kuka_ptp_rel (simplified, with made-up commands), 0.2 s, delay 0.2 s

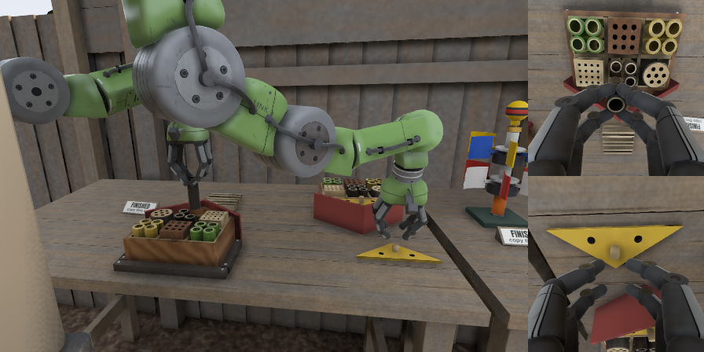R joints 60 5 43 44 162 99 12, 386 -620 57, 27 -5 -96, 22 98 1, 25, tips 19 -21 147, 18 20 147, -18 20 146, -18 -20 147. L joints -41 12 61 30 46 -130 -15, 470 -138 178, 0 1 -100, 22 97 1, 0, tips 18 7 146, 18 -8 146, -18 -10 146, -18 9 146. Torso joints 789. Base. Camera -292 -278 404, 96 -5 -29, -6 -100 -2

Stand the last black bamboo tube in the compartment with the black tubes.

R: GRIP(24.5)
L: PTP_REL {A1 -0.17, A2 -0.16, A3 -2.46, A4 0.88, A5 -2.21, A6 3.05, A7 -1.70}
